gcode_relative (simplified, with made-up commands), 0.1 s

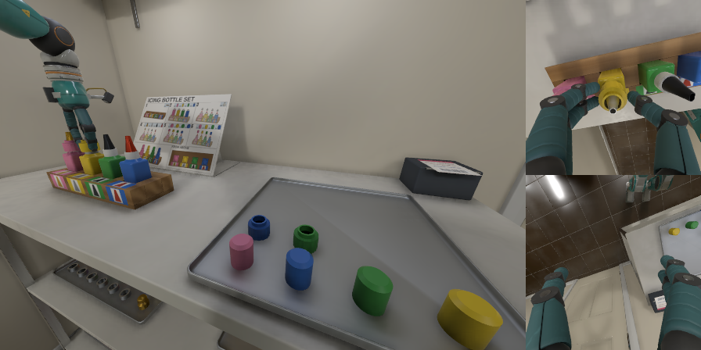R 398 -316 367, 0 0 -100, 0 100 0, 126, tips 0 -75 146, 12 74 147, -12 74 147. L 253 710 126, 1 -1 -100, 6 -100 1, 38, tips 0 29 145, 12 -27 147, -12 -27 147. Base. Head 39 20. Camera 180 59 207, 73 59 -34, 63 -78 0

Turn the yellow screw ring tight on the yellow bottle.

T2 G91 G1 X-0.1 Y0.3 Z0.5 A-0.6 B0.3 C11.8 S39.3
